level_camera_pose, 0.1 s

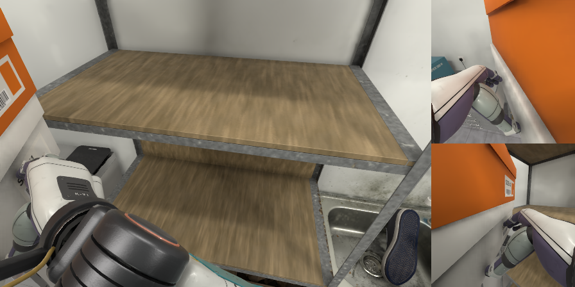R -241 249 179, -76 64 10, -20 -38 90, 93, tips 14 -11 122, 20 98 120, 4 105 123, -13 106 120, -28 101 98. L -444 240 125, 52 84 19, 26 6 -96, 93, tips 13 11 122, 20 -102 119, 4 -105 123, -12 -106 119, -28 -102 98. Camera 721, 0 62 78, 100 0 0
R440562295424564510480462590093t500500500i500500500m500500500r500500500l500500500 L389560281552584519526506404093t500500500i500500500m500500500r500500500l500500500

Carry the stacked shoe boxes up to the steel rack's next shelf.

R439553296424564512484463591082t515506501i508491502m500500499 L393551287554583514517505402085t516492501i510514503
